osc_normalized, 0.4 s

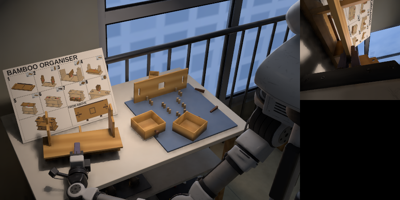R 833 269 70, 78 -62 6, -5 3 100, 8. Base. Camera -92 927 1081, 54 -61 -58, -74 -68 3

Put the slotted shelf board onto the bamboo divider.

[0.019, -0.013, -0.014, 0.000, 0.000, 0.000, 1.00, 0.000, 0.000, 0.000]
